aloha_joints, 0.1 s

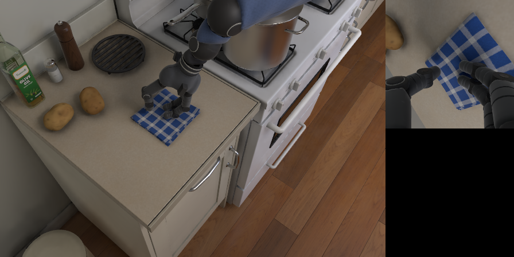R joints 102 20 -116 85 -43 2 -67, 965 48 949, 34 33 -88, -61 -63 -47, 32, tips 0 -28 176, 15 26 178, -15 26 178. Torso joints 699. Camera 498 475 1768, 35 -44 -83, -78 -63 0
[1.789, 0.352, -2.023, 1.486, -0.750, 0.042, -1.175, 0.21, 0.000, -0.028, 0.176, 0.015, 0.026, 0.178, -0.015, 0.026, 0.178, 0.699]

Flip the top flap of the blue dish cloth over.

[1.791, 0.364, -2.027, 1.527, -0.745, 0.018, -1.158, 0.21, 0.000, -0.029, 0.176, 0.015, 0.027, 0.178, -0.015, 0.027, 0.178, 0.699]
